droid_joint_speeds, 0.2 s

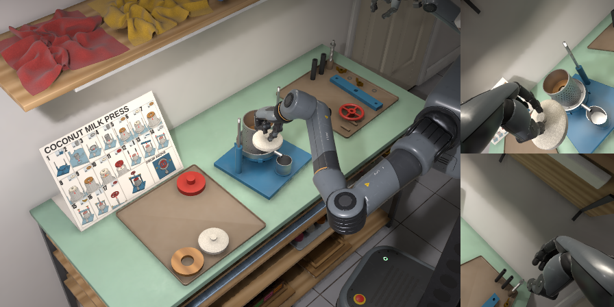R joints -12 61 33 137 57 -73 26, 489 -403 1163, 34 1 -94, 94 -1 34, 27, tips 17 25 123, 25 68 124, 6 68 125, -13 40 66. L joints 18 76 -21 133 49 -70 41, 530 258 1032, 6 10 -99, -97 23 -3, 6, tips 15 -32 123, 25 -64 124, 6 -45 63, -14 -43 56. Torso joints 684. Base. Camera -144 1377 2236, 42 -57 -70, -81 -59 0

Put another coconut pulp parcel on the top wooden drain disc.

[-0.01, -0.01, 0.02, 0.01, 0.01, -0.01, -0.01, 0.72, 0.000, 0.000, 0.000, 0.000, 0.000, 0.000, 0.000, 0.000, 0.000, 0.000, 0.000, 0.000, 1.02, -0.67, -0.74, -0.49, -0.23, -0.44, 0.15, 1.00, 0.000, 0.000, 0.000, 0.000, 0.000, 0.000, 0.000, 0.000, 0.000, 0.000, 0.000, 0.000, 0.000, 0.000, 0.000, 0.00]
